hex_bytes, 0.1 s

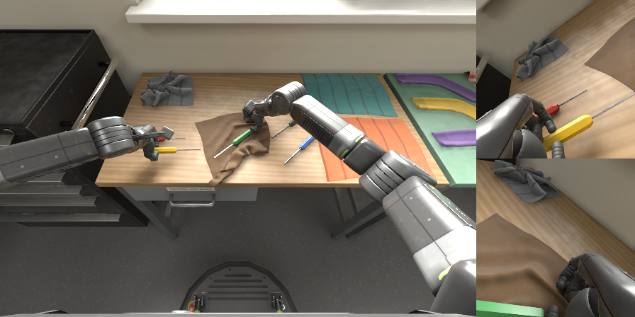R 41 561 515, -18 98 -9, -42 0 91, 13, tips 17 27 106, 17 66 108, 6 44 74, -10 40 66, -21 39 59. L -248 523 377, 3 100 0, 15 0 -99, 5, tips 18 -34 106, 18 -61 108, 6 -45 62, -10 -43 56, -22 -42 51. Base. Head 0 52. Camera 1337, 0 83 56, 100 0 0

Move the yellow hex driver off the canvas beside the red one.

803802801800800800DC481380B7F18008008008008008008008008008008008007627AC8017FA7EB871FFF800800800800800800800800800800800800800800800800800800800800
